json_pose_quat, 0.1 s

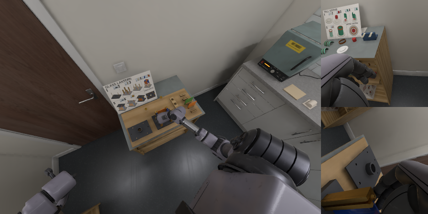R 433 -281 977, 47 -11 -88, 29 96 4, 19, tips 15 30 124, 22 64 125, 5 64 125, -11 40 66, -27 38 59. L 479 360 1159, 34 0 -94, 19 -98 7, 96, tips 15 12 123, 26 -105 124, 5 -106 125, -16 -106 122, -40 -102 103. Base. Camera 204 -47 1822, 32 -34 -88, -73 -69 0
{"right": {"position": [0.433, -0.281, 0.977], "rotation": [0.248, 0.145, 0.958, -0.017], "gripper": 0.019, "thumb": [0.015, 0.030, 0.124], "index": [0.022, 0.064, 0.125], "middle": [0.005, 0.064, 0.125], "ring": [-0.011, 0.040, 0.066], "little": [-0.027, 0.038, 0.059]}, "left": {"position": [0.479, 0.360, 1.159], "rotation": [0.016, 0.980, 0.102, 0.172], "gripper": 0.096, "thumb": [0.015, 0.012, 0.123], "index": [0.026, -0.105, 0.124], "middle": [0.005, -0.106, 0.125], "ring": [-0.016, -0.106, 0.122], "little": [-0.040, -0.102, 0.103]}, "base": [0.000, 0.000, 0.000]}

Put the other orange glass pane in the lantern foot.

{"right": {"position": [0.433, -0.283, 0.999], "rotation": [0.249, 0.149, 0.957, -0.018], "gripper": 0.020, "thumb": [0.015, 0.029, 0.124], "index": [0.022, 0.065, 0.125], "ring": [-0.011, 0.040, 0.065]}}
